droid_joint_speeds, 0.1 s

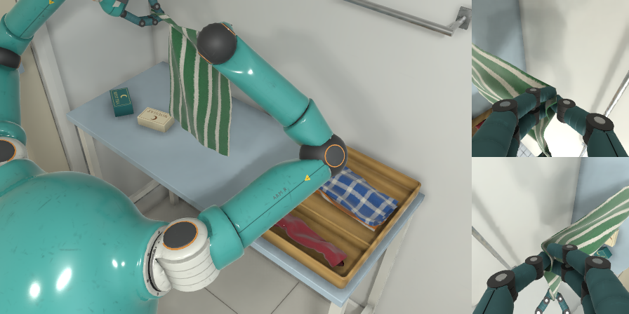R joints 123 57 -28 115 -111 98 73, 532 -56 414, 76 41 -49, -59 13 -80, 0, tips 0 -6 146, 12 4 146, -12 3 147. L joints 122 75 -33 103 -90 83 39, 575 149 419, 67 -48 -56, 58 -13 80, 0, tips 0 6 146, 12 -2 146, -12 -3 147. Torso joints 313. Base. Camera -309 -545 966, 65 34 -68, 47 -88 1

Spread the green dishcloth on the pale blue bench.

[-0.14, 0.22, 0.04, -0.09, 0.02, -0.14, -0.24, 1.00, 0.000, 0.000, 0.000, 0.000, 0.000, 0.000, 0.000, 0.000, 0.000, 0.11, -0.30, -0.17, -0.15, -0.26, -0.06, 0.05, 1.00, 0.000, 0.000, 0.000, 0.000, 0.000, 0.000, 0.000, 0.000, 0.000, -0.005, 0.000, 0.000, 0.00]
